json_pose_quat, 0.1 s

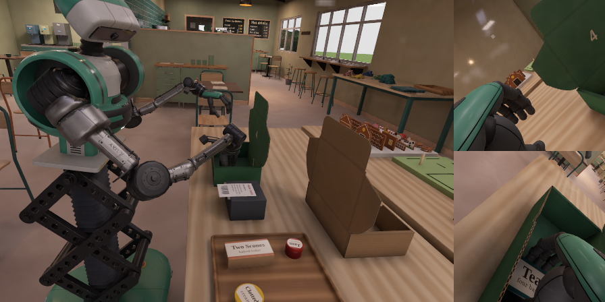R 461 67 828, 0 1 -100, -6 100 1, 51, tips 15 14 124, 21 79 125, 4 80 125, -13 80 121, -28 77 109. L 461 407 976, 44 -14 -89, -84 27 -46, 40, tips 15 -19 124, 21 -74 125, 4 -74 125, -13 -75 121, -28 -77 109. Base. Camera 401 -865 1315, 7 92 -39, 100 -5 5
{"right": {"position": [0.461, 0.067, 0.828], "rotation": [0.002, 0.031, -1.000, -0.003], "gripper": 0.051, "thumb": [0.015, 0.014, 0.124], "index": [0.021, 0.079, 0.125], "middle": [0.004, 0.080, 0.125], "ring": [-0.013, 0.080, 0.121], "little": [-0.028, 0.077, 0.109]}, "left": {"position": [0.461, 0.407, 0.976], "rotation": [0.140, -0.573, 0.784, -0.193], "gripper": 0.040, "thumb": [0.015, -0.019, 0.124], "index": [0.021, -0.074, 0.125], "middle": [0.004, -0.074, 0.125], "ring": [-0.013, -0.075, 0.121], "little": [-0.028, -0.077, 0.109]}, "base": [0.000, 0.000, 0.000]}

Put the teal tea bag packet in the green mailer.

{"right": {"position": [0.461, 0.067, 0.819], "rotation": [0.001, 0.030, -1.000, -0.004], "gripper": 0.036, "thumb": [0.015, 0.025, 0.123], "index": [0.021, 0.073, 0.124], "middle": [0.004, 0.077, 0.125], "ring": [-0.012, 0.078, 0.121]}, "left": {"gripper": 0.039, "thumb": [0.015, -0.020, 0.124], "middle": [0.004, -0.075, 0.125]}}
